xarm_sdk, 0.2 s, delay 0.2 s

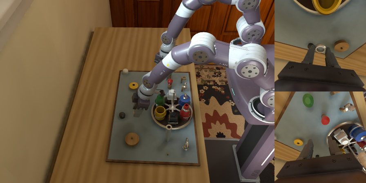R 449 -151 927, 12 19 -97, -84 55 1, 49. L 574 71 904, 32 4 -95, -14 99 -1, 37. Base. Camera 506 795 1873, 5 -66 -75, -100 -5 -3
right.set_servo_cartesian([448.8, -151.0, 927.4, 179.5, 12.9, -123.4])
right.set_gripper_position(445)
left.set_servo_cartesian([574.3, 71.3, 904.1, -179.6, 18.6, -172.0])
left.set_gripper_position(331)
base.move(0.0, 0.0, 0.0)

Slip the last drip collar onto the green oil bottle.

right.set_servo_cartesian([540.6, -220.9, 905.0, 179.8, 15.4, -135.7])
left.set_servo_cartesian([519.4, 23.1, 937.5, -179.7, 18.0, -176.3])
left.set_gripper_position(204)
base.move(0.0, -0.1, 0.0)
